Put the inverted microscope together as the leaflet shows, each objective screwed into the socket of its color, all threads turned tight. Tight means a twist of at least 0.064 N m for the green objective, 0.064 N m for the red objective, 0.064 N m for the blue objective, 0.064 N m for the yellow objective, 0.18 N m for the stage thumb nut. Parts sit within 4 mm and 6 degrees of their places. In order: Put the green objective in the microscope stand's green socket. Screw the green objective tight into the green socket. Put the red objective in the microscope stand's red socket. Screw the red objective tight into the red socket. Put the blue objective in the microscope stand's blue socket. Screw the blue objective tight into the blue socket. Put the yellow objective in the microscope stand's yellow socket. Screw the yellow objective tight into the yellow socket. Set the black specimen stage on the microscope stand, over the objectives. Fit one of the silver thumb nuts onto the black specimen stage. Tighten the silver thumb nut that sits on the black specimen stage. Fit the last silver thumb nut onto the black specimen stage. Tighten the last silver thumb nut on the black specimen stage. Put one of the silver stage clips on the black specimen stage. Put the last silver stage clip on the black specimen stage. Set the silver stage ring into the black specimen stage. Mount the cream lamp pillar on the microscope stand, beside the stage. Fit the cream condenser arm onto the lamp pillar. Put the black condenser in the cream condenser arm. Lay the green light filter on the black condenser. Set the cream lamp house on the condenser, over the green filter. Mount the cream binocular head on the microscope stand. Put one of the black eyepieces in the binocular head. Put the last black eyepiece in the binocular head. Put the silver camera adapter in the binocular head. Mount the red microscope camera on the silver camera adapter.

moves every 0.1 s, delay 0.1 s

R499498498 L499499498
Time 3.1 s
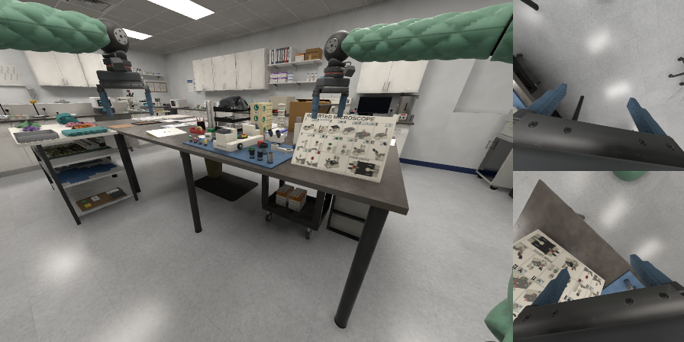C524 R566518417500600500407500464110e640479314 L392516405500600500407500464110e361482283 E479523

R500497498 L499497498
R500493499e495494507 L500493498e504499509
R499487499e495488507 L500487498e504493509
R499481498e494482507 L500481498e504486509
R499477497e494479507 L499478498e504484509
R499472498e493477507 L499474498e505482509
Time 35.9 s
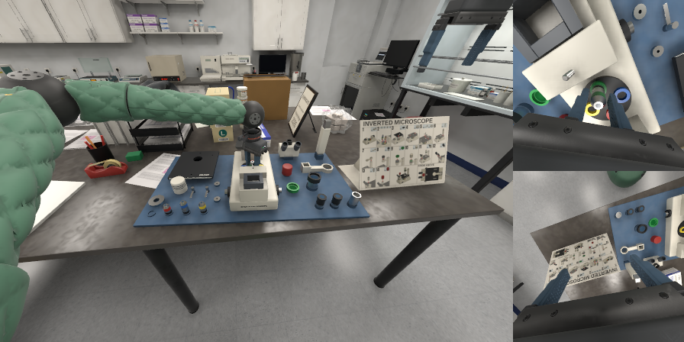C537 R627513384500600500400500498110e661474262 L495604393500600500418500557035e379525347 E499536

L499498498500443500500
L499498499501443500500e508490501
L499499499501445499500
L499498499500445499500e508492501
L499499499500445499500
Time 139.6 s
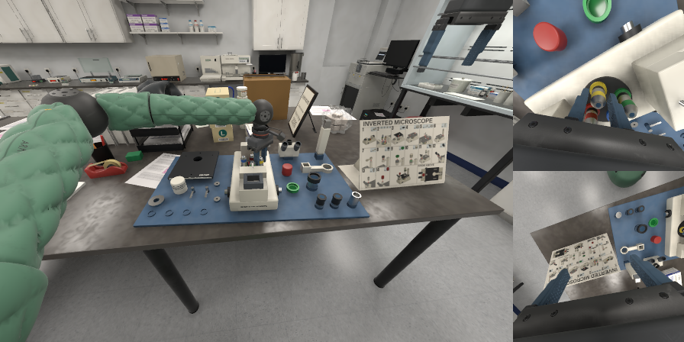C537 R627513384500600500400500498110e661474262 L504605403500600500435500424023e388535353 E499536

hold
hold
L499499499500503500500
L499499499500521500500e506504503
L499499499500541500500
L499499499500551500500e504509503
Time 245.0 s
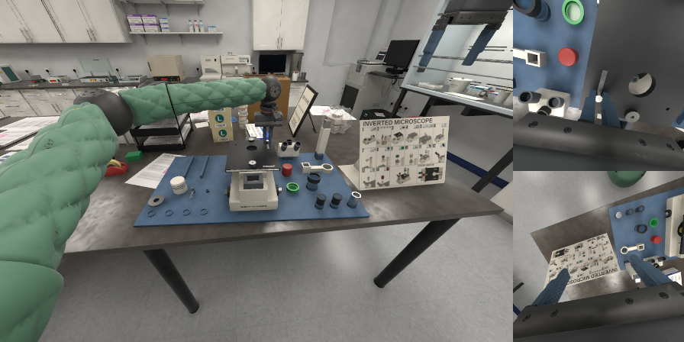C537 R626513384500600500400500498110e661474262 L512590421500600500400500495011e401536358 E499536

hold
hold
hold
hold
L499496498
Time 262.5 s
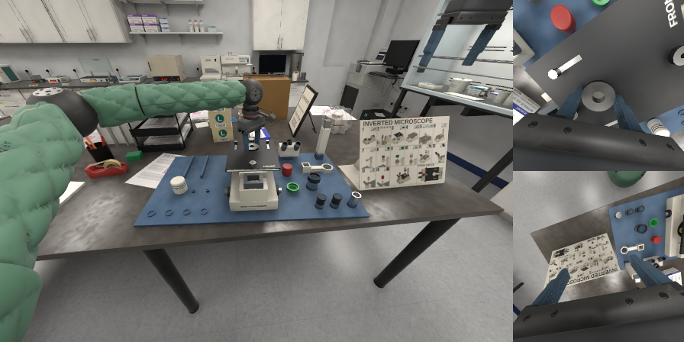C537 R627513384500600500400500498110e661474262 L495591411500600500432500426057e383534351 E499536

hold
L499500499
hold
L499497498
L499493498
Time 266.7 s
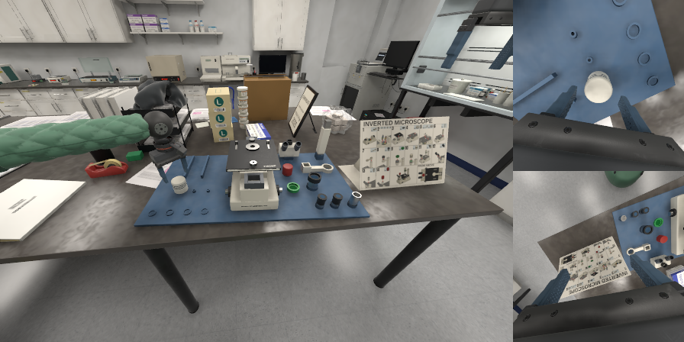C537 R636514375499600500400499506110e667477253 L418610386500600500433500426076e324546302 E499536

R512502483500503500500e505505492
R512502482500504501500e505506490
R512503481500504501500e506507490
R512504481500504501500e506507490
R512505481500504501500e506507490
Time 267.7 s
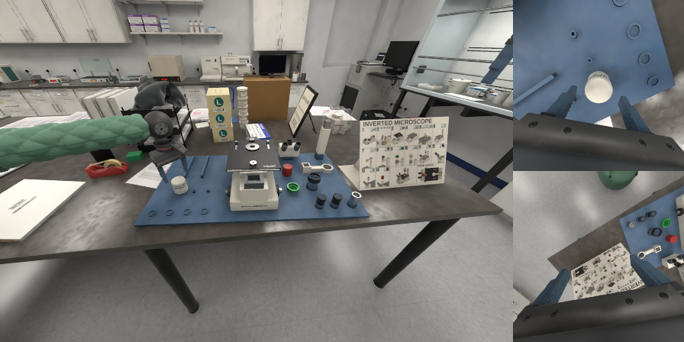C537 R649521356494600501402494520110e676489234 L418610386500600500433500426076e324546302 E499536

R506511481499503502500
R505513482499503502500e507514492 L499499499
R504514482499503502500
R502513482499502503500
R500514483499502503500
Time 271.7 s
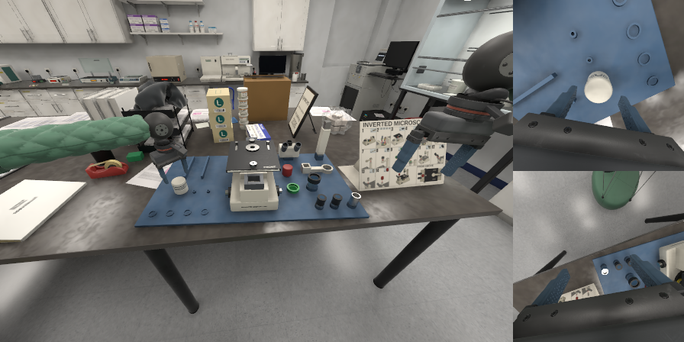C537 R595561329493600497400493501110e691558262 L418610386500600500433500426076e324547302 E499536

R489498496502498498500
R490498496502498498500
R491498496501498498500
R492498496500499498500
R493498496501499498500
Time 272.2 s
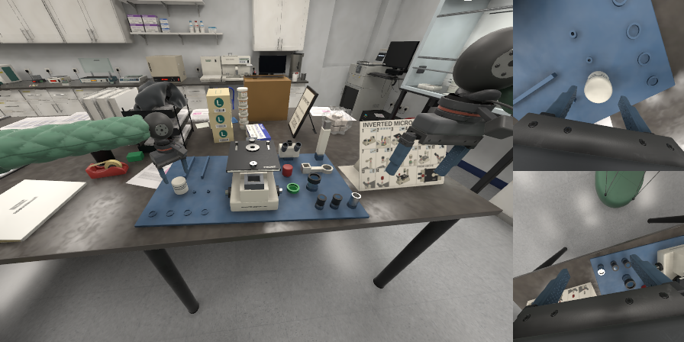C537 R591561328496600499400496498110e689559267 L418610386500600500433500426076e324547302 E499536

R494498497501499498500
R495498497
R496498497500499499500
R497498497
R497498498501499499500
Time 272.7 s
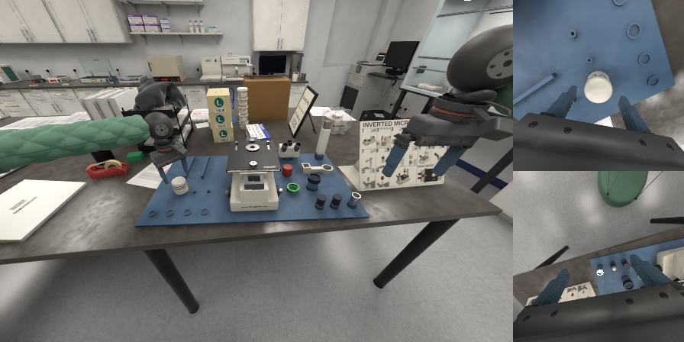C537 R588561327499600499400499496110e688560273 L418610386500600500433500426076e324547302 E499536

hold
hold
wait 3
R499498497
hold
R499498498
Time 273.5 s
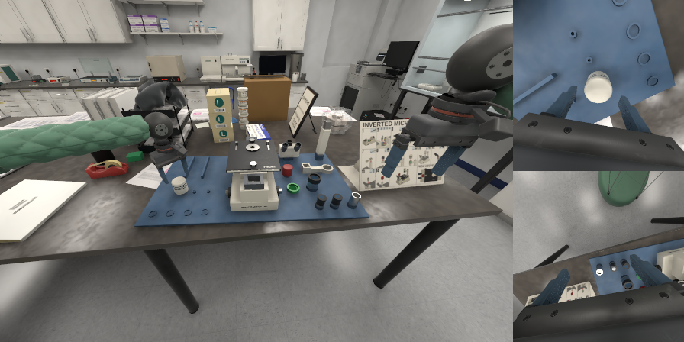C537 R588561326500600500400500496110e688560273 L418610386500600500433500426076e324547302 E499536

R499498499
hold
R499499500500500500460
R499499505500500500460e498500507
R499500513500500500460e497495509
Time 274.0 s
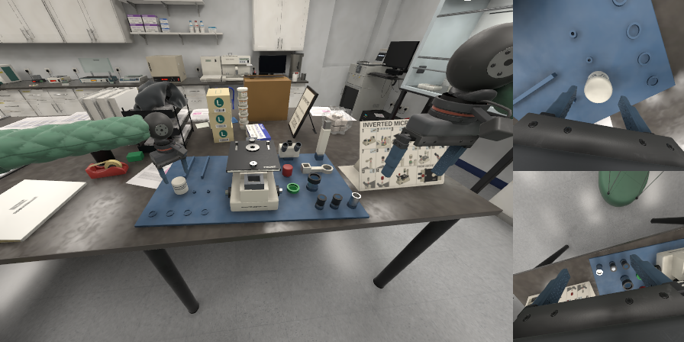C537 R588560327500600500400500496110e688560274 L418610386500600500433500426076e324547302 E499536

R499501526500500500460e495492515
R499503540500500500468e492498524
R499503551e488496532
R498504559
R498504562e485490534 Le502503504
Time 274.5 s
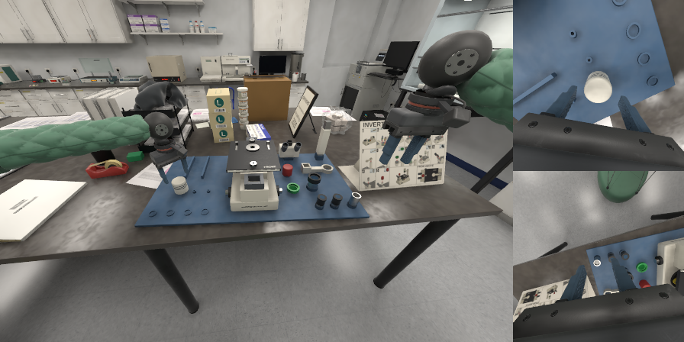C537 R587562344500600499400500496046e685557282 L418610386500600500433500426076e324547302 E499536

R498505562e484485532 Le502502504
R499503561e482489534
R499505562e480493536
R499504564e477492538
R499504563e475497539
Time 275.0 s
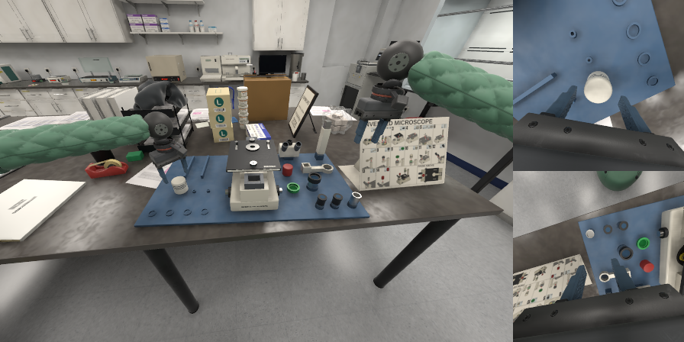C537 R587565377500600499400500496046e677551298 L418610386500600500433500426076e324547302 E499536

R499505563e472502541
R498505562e471494539
R498505562e470487537
R499504562e466490539
R499504561e463497540
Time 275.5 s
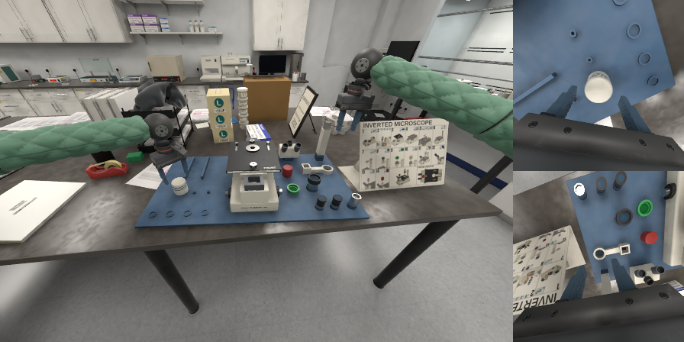C537 R587569411500600499400500496046e664548316 L418611385500600500433500426076e324548301 E499536

R499504562e460498540
R499504559
R499503552
R499503539
R500501525
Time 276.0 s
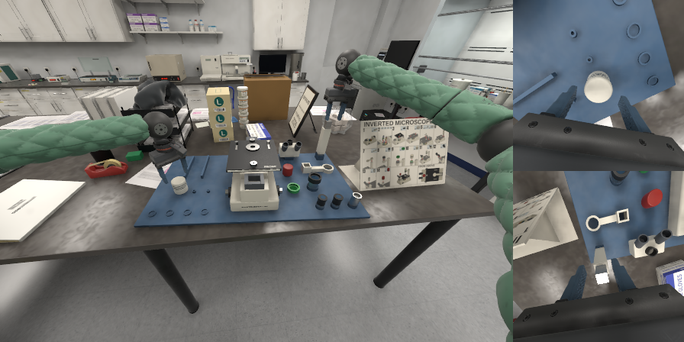C537 R587571444500600499400500496046e644545335 L419610385500600500433500426076e324547301 E499536

R501500512
hold
hold
hold
hold
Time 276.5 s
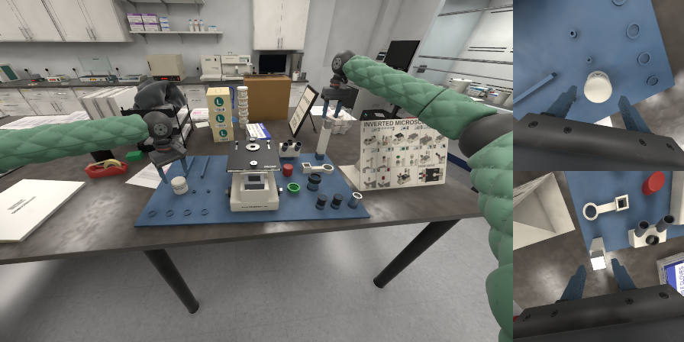C537 R587572449500600500400500496046e641545337 L418610385500600500433500426076e324547301 E499536

hold
R501498500
hold
hold
hold
R501502498
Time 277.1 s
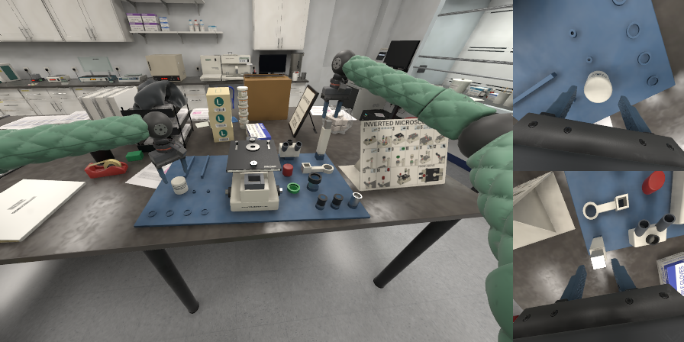C537 R587572449500600500400500496046e641545338 L418610385500600500433500426076e324547301 E499536

R501506498
R500512498
R500516499e495507504
R500518499
R500517498
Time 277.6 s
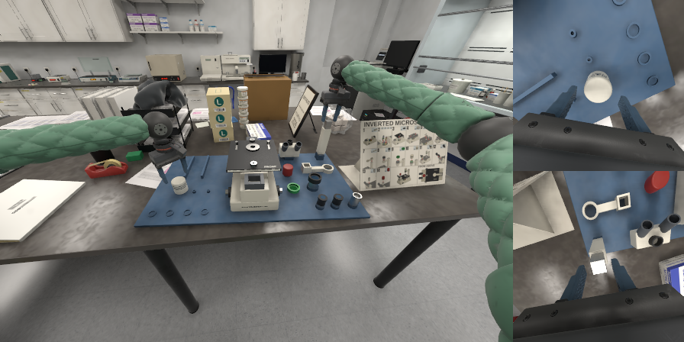C537 R587578449500600500400500496046e643548337 L418611385500600500433500426076e324547301 E499536

R500515498
R500509499500499500460
R500503499500499500460
R500500498500500500460
R500498498500500500460
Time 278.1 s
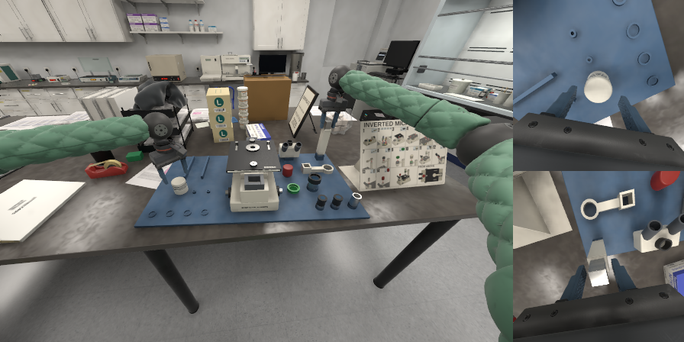C537 R587584449500600500400500495043e643550337 L418611385500600500433500426076e324547301 E499536

R500498499500500500474
hold
hold
R501494498
R501489498
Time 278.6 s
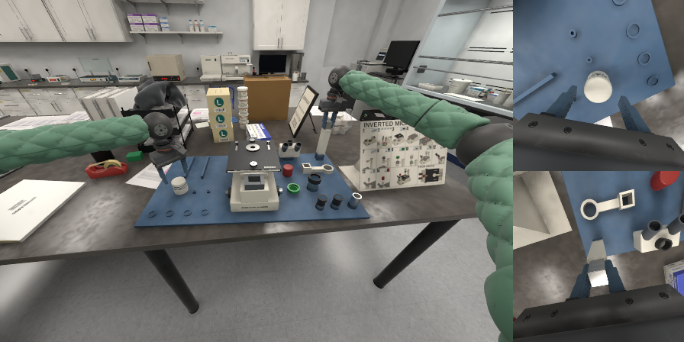C537 R587584449500600499400500495026e643550337 L418611385500600500433500426076e324547301 E499536

R500480499
R498472499
R492464497
R484460496e482483511
R473459495e477482514
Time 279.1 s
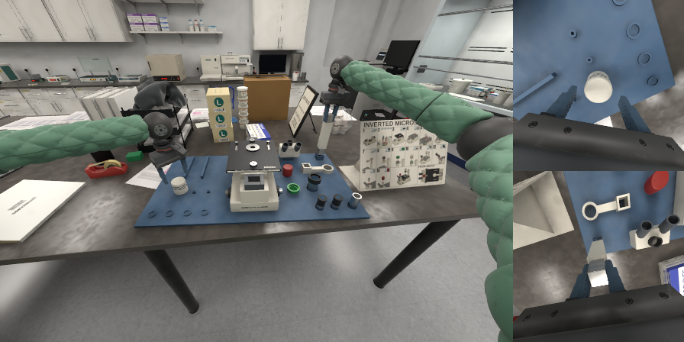C537 R585574449500600499400500495026e641546338 L418611385500600500433500426076e324547300 E499536

R462458495501500500500e472483517
R454461494e470479516
R450465492e468471515
R446470491e465475516
R443476491e462486519
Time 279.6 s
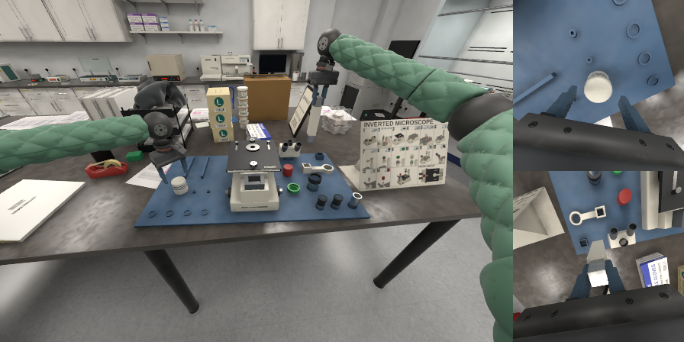C537 R565555446500600500400500495026e631533343 L418610385500600500433500426076e324547300 E499536

R441485492e460493520
R438490491e459484517
R439493491e458482515
R441491490500501500500e456489516
R440492490e453495517
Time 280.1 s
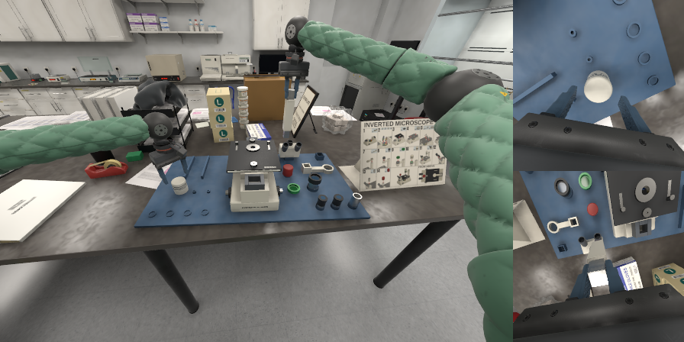C537 R533548443500600500400500495026e615524350 L419611385500600500433500426076e324547300 E499536

R441493491e452497516
R444495492e453500514
R450497492e455501513
R462498493e463502510
R475498494e472502507
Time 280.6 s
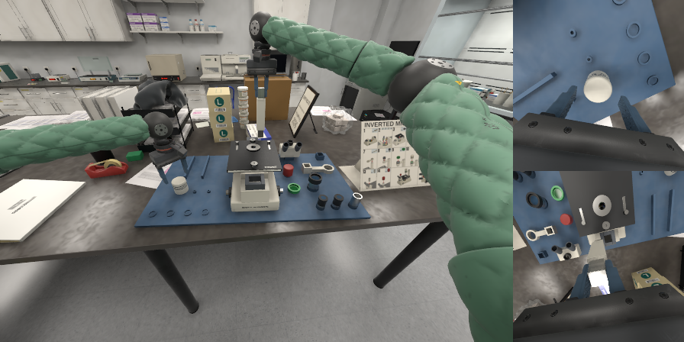C537 R502546439500600500400500496026e595520356 L419611385500600500433500426076e325547301 E499536

R490498497
R498497498
hold
hold
hold
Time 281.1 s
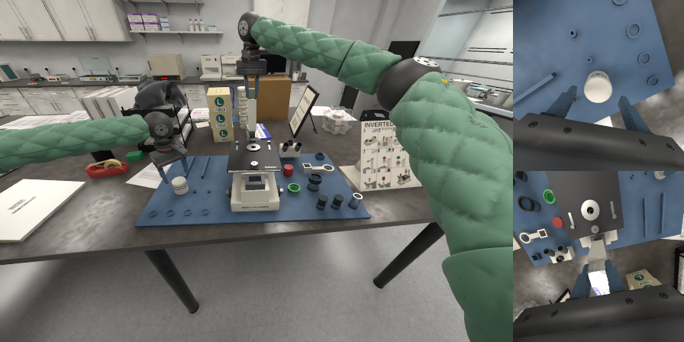C537 R495546438500600500400500496026e590520357 L419610385500600500433500426076e325547301 E499536

hold
hold
R502497498
hold
hold
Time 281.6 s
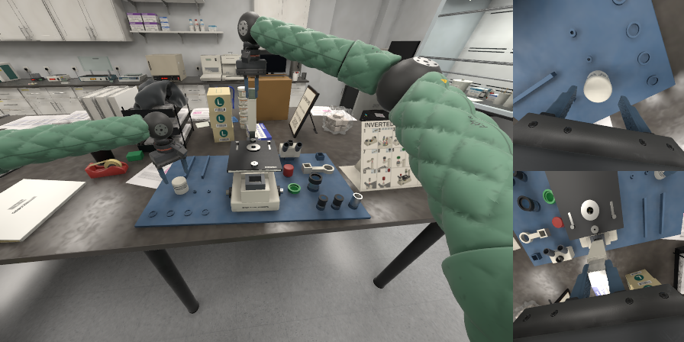C537 R495546438500600500400500496026e590520357 L419611385500600500433500426076e325547301 E499536

hold
hold
R501498498
R502500498
R502502498
R502504498
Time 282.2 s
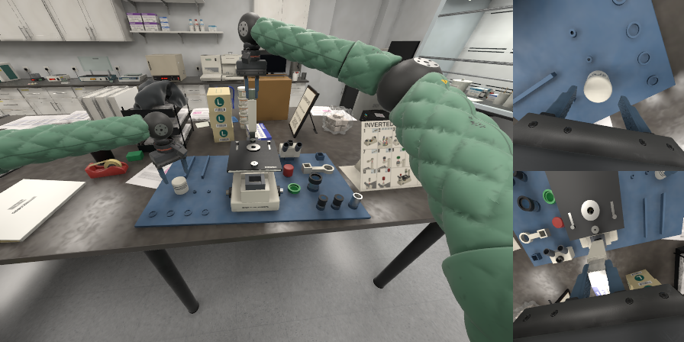C537 R495547438500600500400500496026e590520357 L419611385500600500433500426076e325547301 E499536

R501505498
R501507498
R501509498
R501511499
R502511499
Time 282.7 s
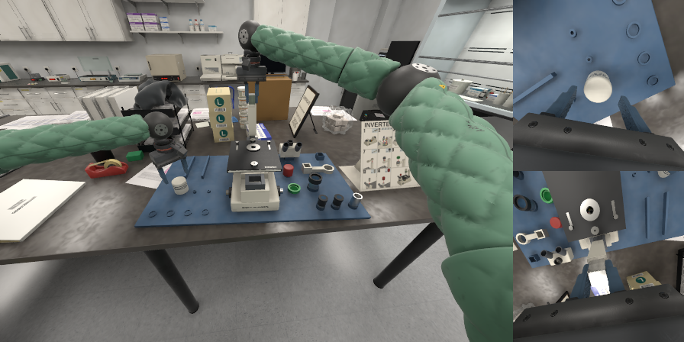C537 R495552438500600500400500496026e591523358 L419611385500600500433500426076e325547301 E499536

R502510499
R501508498e493507503
R501506498e492506503
R501503498e492507503
Re491505503
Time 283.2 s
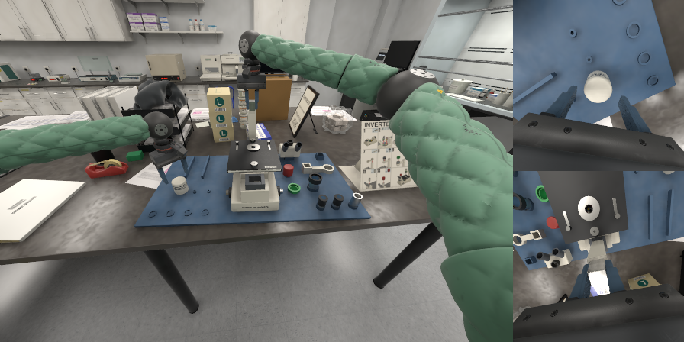C537 R495558438500600500400500496026e593526358 L419610385500600500433500426076e325547301 E499536

hold
hold
R502498499
hold
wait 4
R502499499500500500520
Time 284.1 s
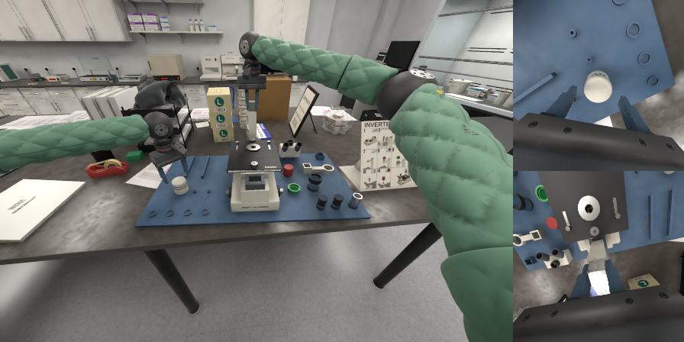C537 R495559438500600500400500496026e593526358 L419611385500600500433500426076e325547301 E499536

hold
hold
hold
R501497498
R501493498
R501486498
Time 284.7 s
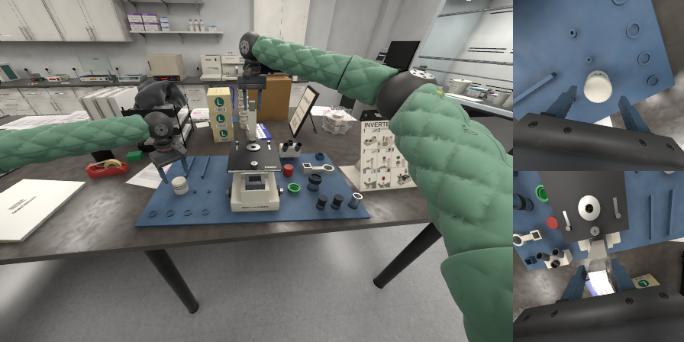C537 R496558438500600500400500496046e593526358 L419611385500600500433500426076e325547301 E499536

R502479499
R506475498500497500500
R515474496500492500500
R527483493500486500500e512497496
R538496491500480500500e525506494
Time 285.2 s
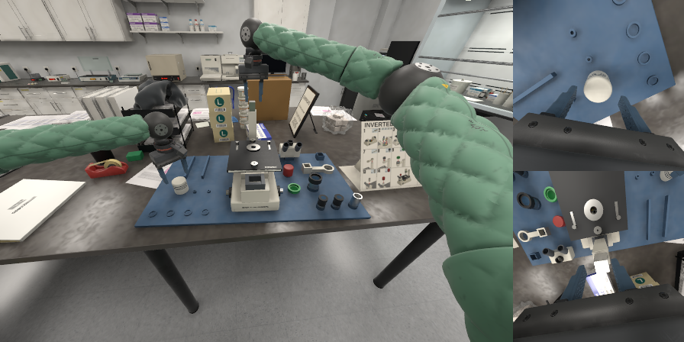C537 R498549437500600500400500491046e593522357 L419611385500600500433500426076e325547301 E499536

R545512490500476500500e533515493
R548526490500474500500e538524492
R547535490500474500500e538527491
R545540490500475500500e537530490
R543542489499476500500e534530489
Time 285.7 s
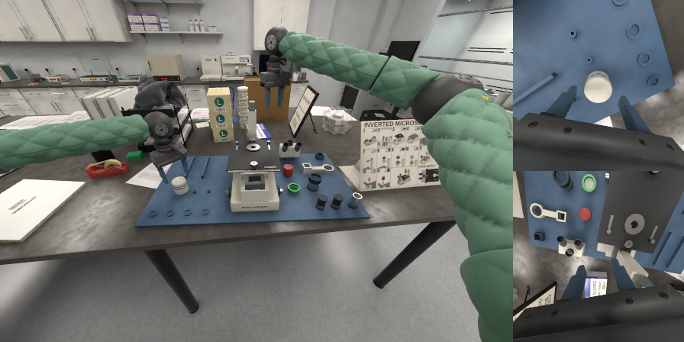C537 R523559432500600501416500446046e619531350 L419610385500600500433500426076e324547301 E499536

R544543489499475500500e533530488
R544543490500475500500e532528486
R544543490500476500500e530526485
R543542490500477500500
R544544490500476500500
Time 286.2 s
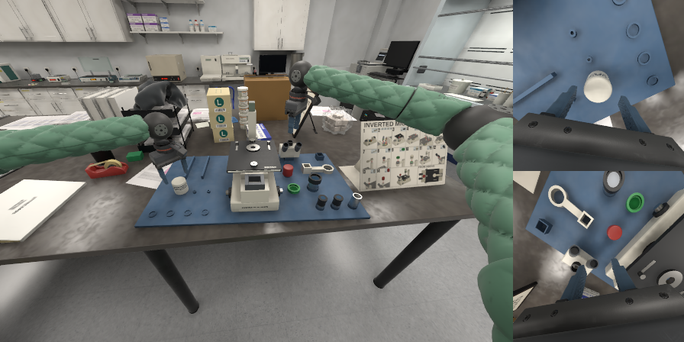C537 R543581428500600500444500417046e635542342 L419611385500600500433500426076e324547301 E499536

R543544490500476500500
R542545491500477500500e523524483
R541544491499478500500e521521484
R536540491500480500500e517517485
R530535492500483500500
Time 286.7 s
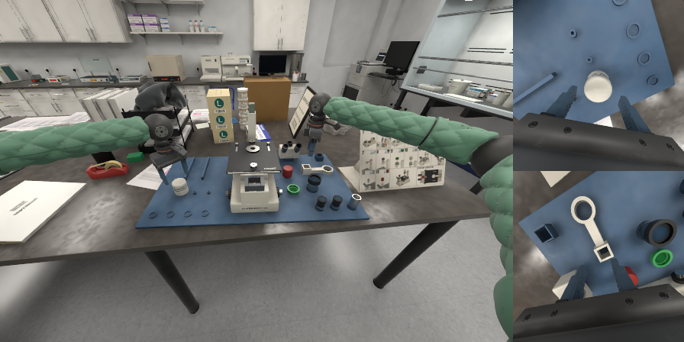C537 R567609423500600500488500401046e654557328 L418611385500600500433500426076e324548301 E499536

R521522495500488500500
R512512497500493500500
hold
hold
hold
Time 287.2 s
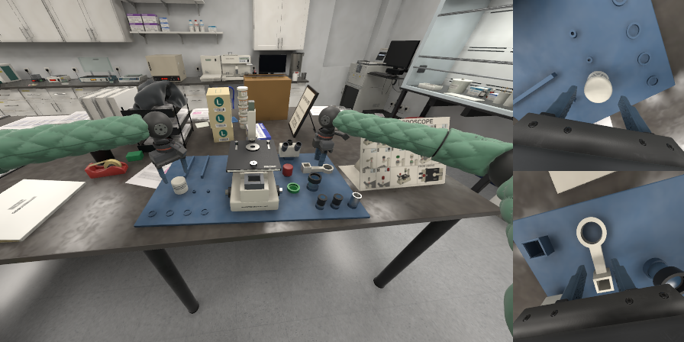C537 R575617421500600500504500400046e657558324 L418610385500600500433500426076e324547301 E499536

hold
hold
R499499499
hold
hold
R500498499
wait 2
R500501499
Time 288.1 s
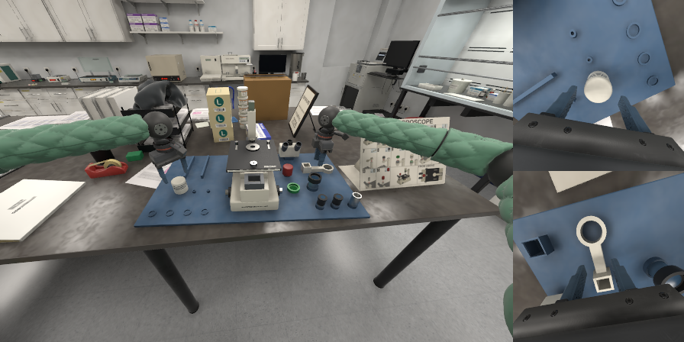C537 R574617421500600500504500400046e657558324 L418610385500600500433500426076e324547301 E499536

R500505499
R500511499
R500516499
R500518499
R500517499
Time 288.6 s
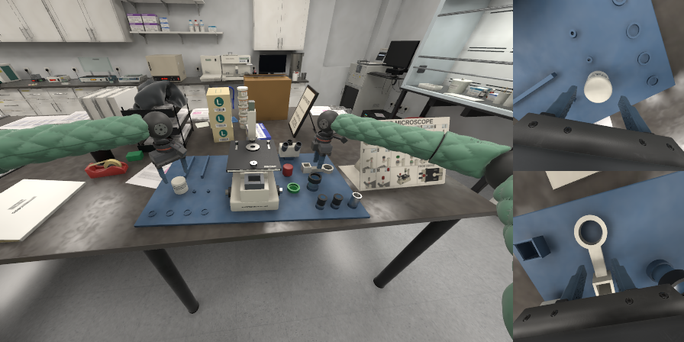C537 R574622421500600500504500400046e657561325 L418610385500600500433500426076e324547301 E499536

R501513498
R501508499500500500460
R500503499500500500460
R500500499501500500460e495500505
R500499499501500500460
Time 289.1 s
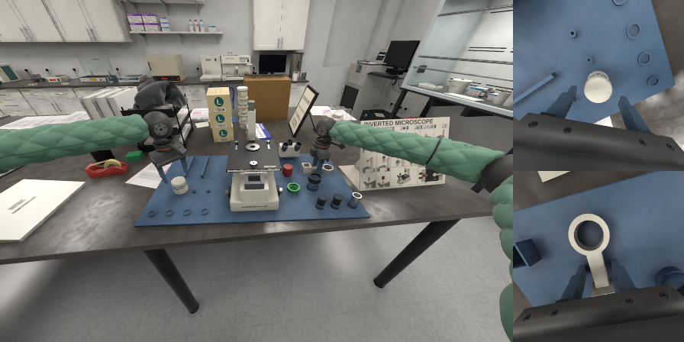C537 R574628421500600499504499400045e656564325 L418610385500600500433500426076e324547301 E499536

R500498499500500500476
hold
R500497499
R499494499500501500500
R498488499500502500500
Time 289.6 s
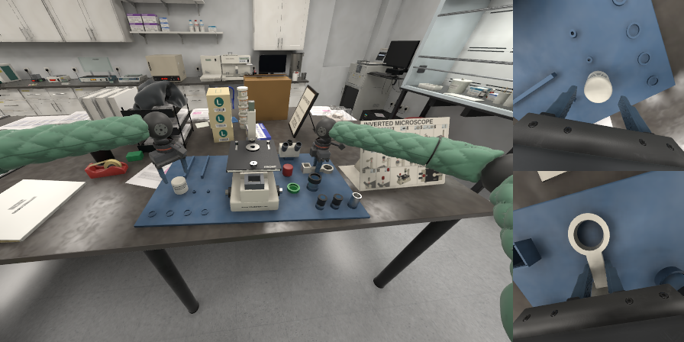C537 R574628421500600500504500400024e656563325 L418610385500600500433500426076e324547301 E499536

R492478499500505500500
R485467500500508500500
R476456500500512500500e484485516
R470450500500516500500e480482520
R466446500500519500500e477482521
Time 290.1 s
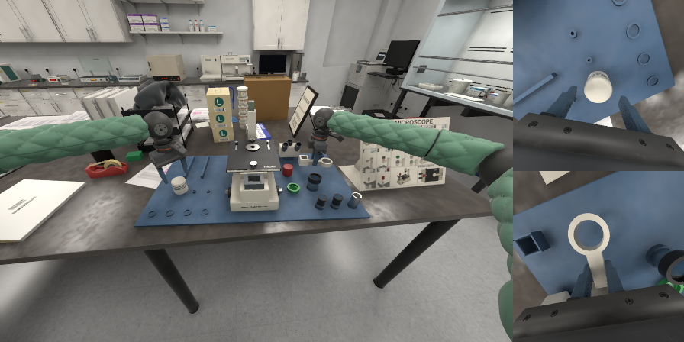C537 R566613421500600500489500401024e652556329 L418610385500600500433500426076e324547301 E499536

R464446501500521500500e474481522
R463447501500522500500e471479523
R461449501500522500500e469480523
R460448501500523500500e465477524
R460451500500523500500e465478522
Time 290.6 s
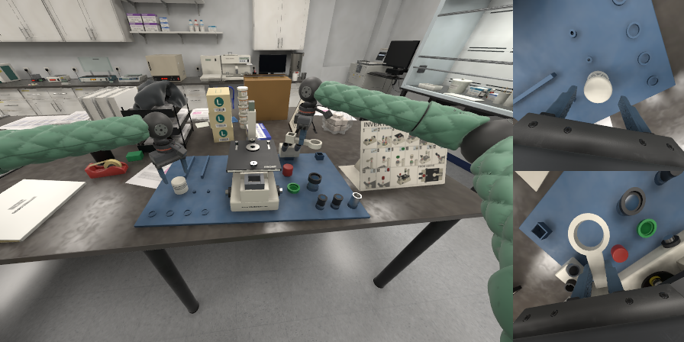C537 R549588423500600500454500411024e642546337 L419611385500600500433500426076e324547301 E499536

R459451500500523500500e462479522
R459450501500523501500e460476521
R459451501500524501500
R460452501501524500500
R458457500501524500500
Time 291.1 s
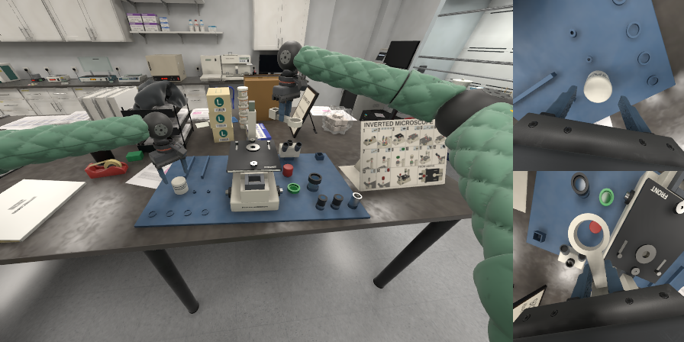C537 R526562424500600499421499439024e625532347 L419611385500600500433500426076e324547301 E499536

R455462500500526500500e452478516
R455474501500527500500e452482515
R456484501501526500500e454487514
R464493500501521501500
R476498500500514501500
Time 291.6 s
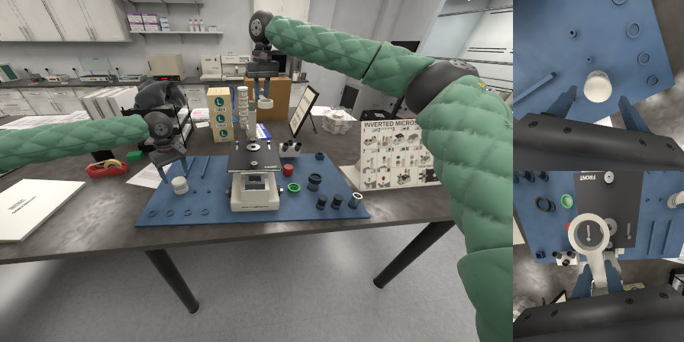C537 R500546425501600500401501486024e601519354 L419611385500600500433500426076e325547301 E499536

R490500500500508501500
hold
hold
hold
hold
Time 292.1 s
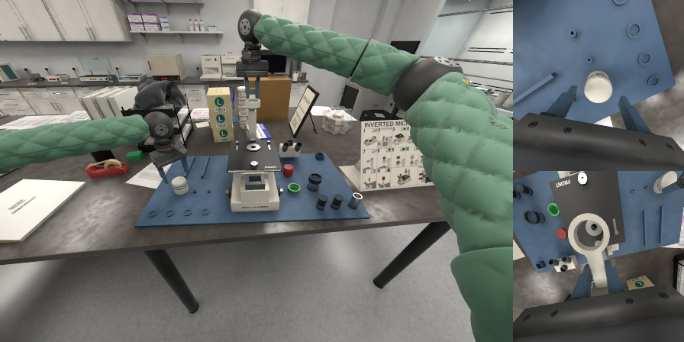C537 R496546425500600500400500496024e599520355 L419610385500600500433500426076e325547301 E499536

R500498498
hold
hold
R502498498
hold
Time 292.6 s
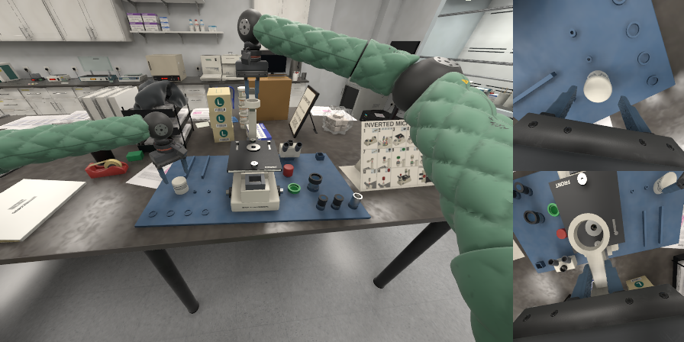C537 R496546425500600500400500496024e599520355 L419611385500600500433500426076e325547301 E499536

hold
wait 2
R501499499
R501501499
R502503498500500499500
R502505498
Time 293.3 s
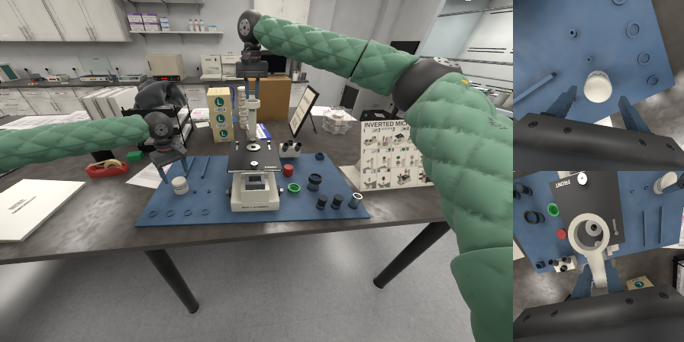C537 R496547425500600500400500496024e599520355 L419611385500600500433500426076e325547301 E499536

R501506499
R501508499
R502510499
R502511499
R501512499
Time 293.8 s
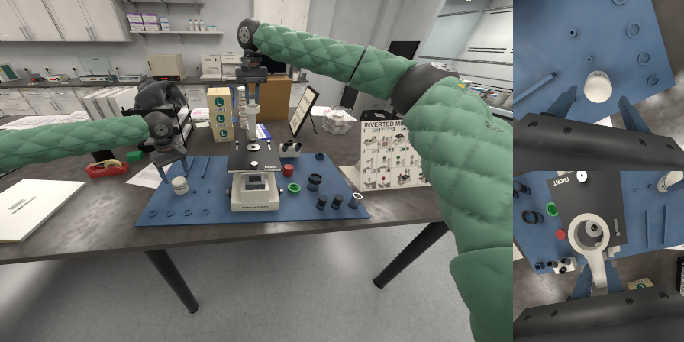C537 R496553425501600500400501496024e599523356 L419611385500600500433500426076e325547301 E499536

R501511498
R501510498e495507503
R501507498
R502503499
R502501499
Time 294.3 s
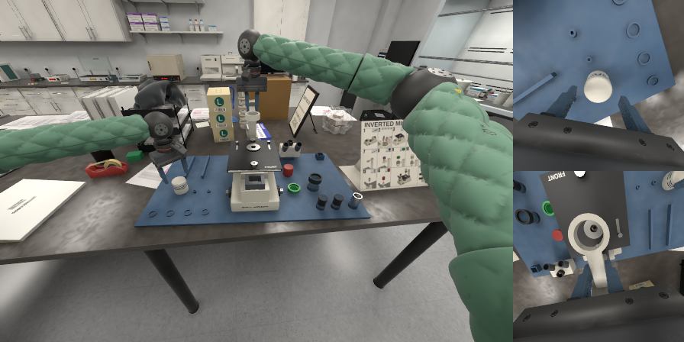C537 R496558425501600500400501496024e600525356 L419610385500600500433500426076e325547301 E499536

hold
hold
R501500499500500500523
hold
hold
